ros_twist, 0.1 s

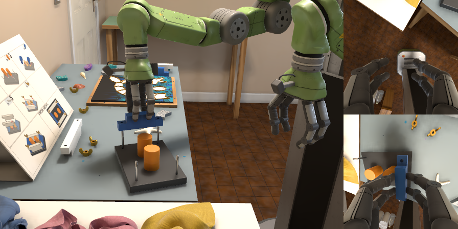R 556 -156 115, 4 20 -98, -22 -95 -20, 17, tips 18 -16 145, 18 17 146, -18 17 146, -18 -16 145. L 348 173 156, 0 0 -100, 0 -100 0, 51, tips 18 34 147, 18 -34 147, -18 -34 147, -18 34 147. Base. Camera 951 615 500, -49 -77 -40, -85 53 3

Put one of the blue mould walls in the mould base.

right_twist: {linear: {x: 0.000, y: 0.004, z: -0.020}, angular: {x: 0.00, y: 0.00, z: 0.00}}
right_gripper: {position: 0.003}
right_thumb: {thumb_x: 0.000, thumb_y: 0.000, thumb_z: 0.000}
right_index: {index_x: 0.000, index_y: 0.000, index_z: 0.000}
right_middle: {middle_x: 0.000, middle_y: 0.000, middle_z: 0.000}
right_ring: {ring_x: 0.000, ring_y: 0.000, ring_z: 0.000}
left_twist: {linear: {x: 0.000, y: 0.000, z: 0.000}, angular: {x: 0.00, y: 0.00, z: 0.00}}
left_gripper: {position: 0.052}
left_thumb: {thumb_x: 0.000, thumb_y: 0.000, thumb_z: 0.000}
left_index: {index_x: 0.000, index_y: 0.000, index_z: 0.000}
left_middle: {middle_x: 0.000, middle_y: 0.000, middle_z: 0.000}
left_ring: {ring_x: 0.000, ring_y: 0.000, ring_z: 0.000}
cmd_vel: {linear: {x: 0.000, y: 0.000}, angular: {z: 0.00}}
